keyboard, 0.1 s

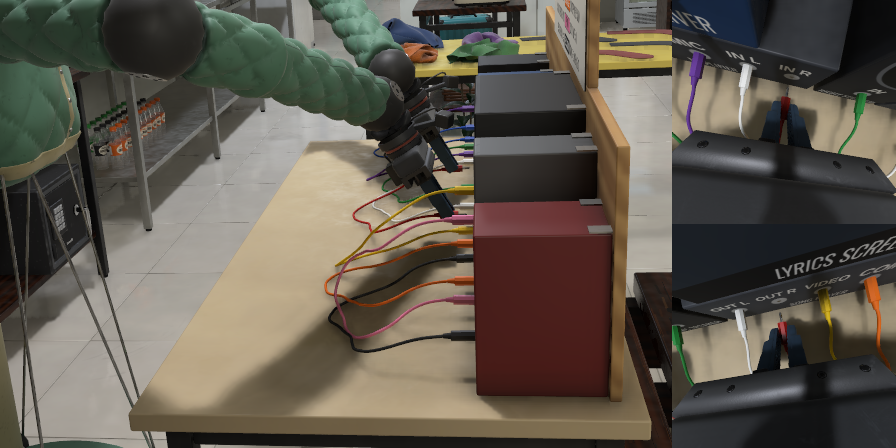R 147 502 1510, 50 86 -7, -15 0 -99, 11. L 186 504 1788, 50 86 -7, -14 0 -99, 11. Base. Camera 567, -2 32 95, 100 7 0

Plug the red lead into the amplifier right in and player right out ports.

R> d1 f1 x11 L> f1 x11
